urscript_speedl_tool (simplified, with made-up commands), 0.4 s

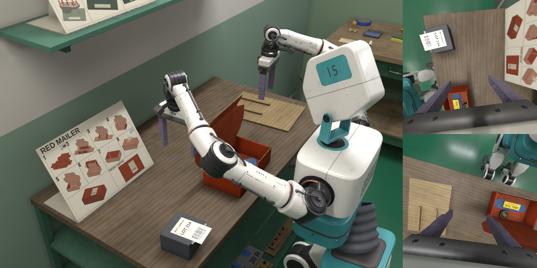R 272 848 1627, -1 100 -1, -46 -1 -89, 101. L -80 855 1225, 1 100 4, -86 -2 52, 110. Base. Camera 1106, 0 55 84, 100 0 0

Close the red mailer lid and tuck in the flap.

right: speedl(in_tool([-0.145, 0.045, 0.018, 0.00, 0.01, 0.70]), a=5)
right: rq_move(36)
left: speedl(in_tool([-0.052, 0.021, 0.008, 0.08, 0.05, 2.00]), a=5)
left: rq_move(35)
set_base([0.000, 0.000, 0.000])
